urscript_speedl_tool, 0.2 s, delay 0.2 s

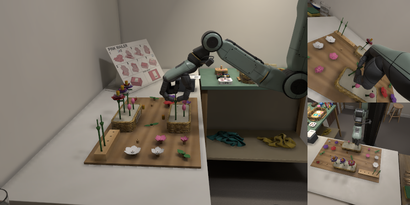R 67 352 983, -5 100 1, -99 -5 9, 0, tips 22 41 129, 24 68 131, 8 52 82, -13 50 73. Base. Camera 1261, -1 34 94, 100 4 0

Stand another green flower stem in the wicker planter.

speedl(in_tool([0.000, 0.000, 0.000, 0.00, 0.00, 0.00]), a=5)
rq_move(238)
set_thumb([0.000, -0.025, 0.000])
set_index([-0.005, 0.031, 0.000])
set_middle([0.000, 0.000, 0.016])
set_ring([0.000, -0.005, 0.020])
set_base([0.000, 0.000, 0.00])
